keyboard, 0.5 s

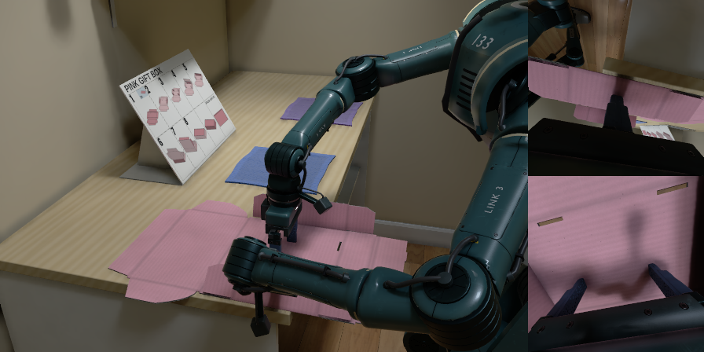R 29 626 921, 0 100 0, -30 0 -95, 110. L 11 603 781, 21 72 67, -95 0 30, 0. Base. Camera 1441, -1 44 90, 100 2 0

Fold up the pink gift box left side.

R> x1 L> a8 r15 s27
